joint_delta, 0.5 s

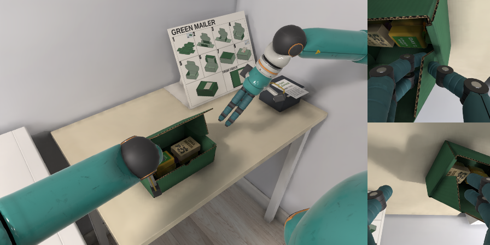R joints 89 83 -46 125 -91 75 132, 493 -186 160, 33 28 -90, -41 90 13, 96, tips 0 -57 145, 12 56 147, -12 56 146. L joints 103 72 -78 130 -129 57 172, 528 89 108, 57 -34 -74, 30 93 -20, 0, tips 0 6 144, 12 -8 147, -12 -7 146. Torso joints 387. Base. Camera 108 308 617, 60 -49 -64, -62 -78 2

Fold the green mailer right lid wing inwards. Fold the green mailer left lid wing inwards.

R586456487451523607304500t500500500i500500500m500500500 L504501500498510500495500t500485493i500523487m500515493 T497 B500500500
